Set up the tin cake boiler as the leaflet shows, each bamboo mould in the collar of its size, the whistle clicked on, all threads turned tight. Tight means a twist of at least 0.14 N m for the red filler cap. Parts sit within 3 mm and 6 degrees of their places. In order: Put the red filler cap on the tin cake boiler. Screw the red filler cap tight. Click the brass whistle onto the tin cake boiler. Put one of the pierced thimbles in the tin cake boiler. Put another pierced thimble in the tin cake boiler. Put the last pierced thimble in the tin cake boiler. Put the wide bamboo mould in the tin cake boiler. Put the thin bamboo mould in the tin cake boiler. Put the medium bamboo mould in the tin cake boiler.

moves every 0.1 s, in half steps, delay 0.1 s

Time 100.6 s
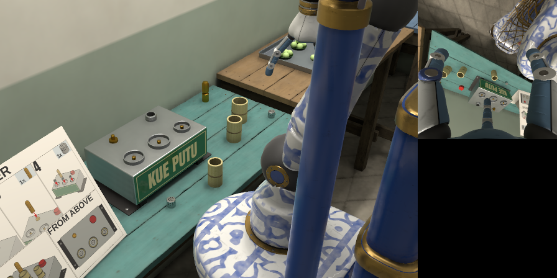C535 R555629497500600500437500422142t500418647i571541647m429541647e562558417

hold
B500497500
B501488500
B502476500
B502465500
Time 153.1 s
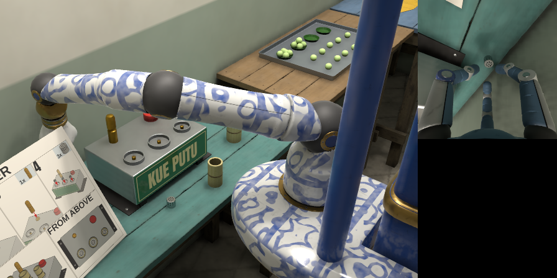C535 R402693496493598517421484560035t500475646i522513646m478512646e478615450

R500512500
R500504500
hold
hold
hold
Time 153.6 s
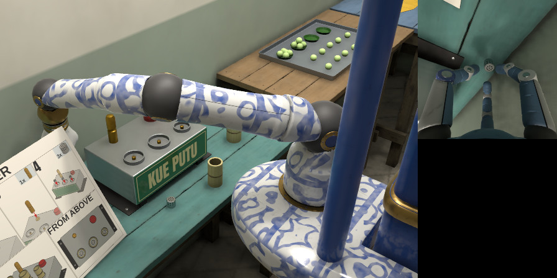C535 R402696496493598517421484559035t500475646i522513646m478512646e477617449

R496516507i499500500
R490534511t500507498i491495497m509495497
R491536508t500502500i498499500m501499500
R497530501t500507497i491495496m509495496
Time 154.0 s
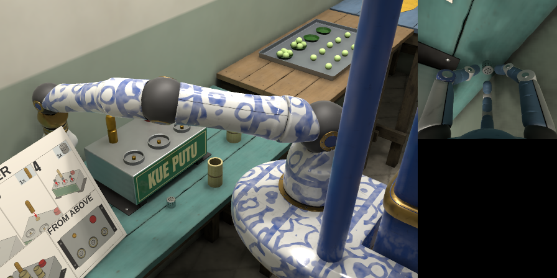C535 R401700498493598517421484559028t500478646i519511645m481511645e476620452

R500518500500502500500t500498501i502501501m498502501
hold
Ri505503503m495503503
Rm497501502
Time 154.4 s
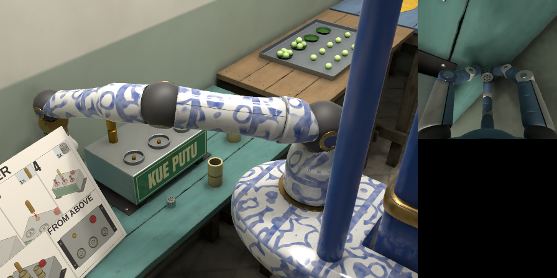C535 R401704498493598517422484560027t500478646i518510646m482511645e476623452

R500500500i501501501m499500501
hold
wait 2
R502498501t500501500i499499500m501500500
Rt500502500i497498500m503498500
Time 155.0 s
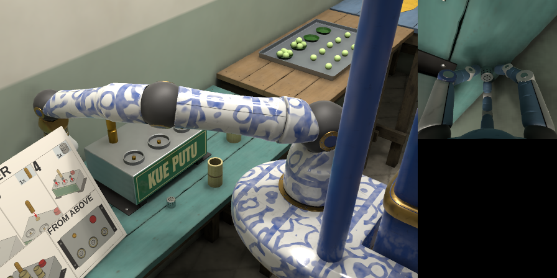C535 R401704498493598517422484560030t500477646i520512647m480511647e476623452

R502498501t500508500i495497500m505497500
Rt500510500i495497500m505497500
Rt500505500i495497499m505497499
Rt500501500i498499499m502499499
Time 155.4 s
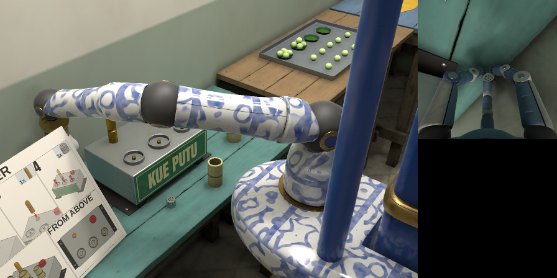C535 R401703498493598517422484560020t500484647i516510647m484510647e476622452

Rt500503498i494496497m506496497
Rt500507496i490494495m509494495
Rt500509496i488492494m512493494
Ri488493494
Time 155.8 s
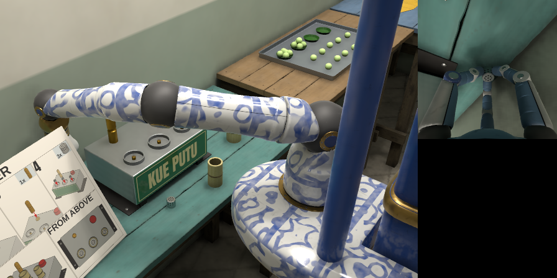C535 R401703498493598517422484560018t500484646i515509647m485508646e476623452

Rt500508496
hold
hold
R500476500
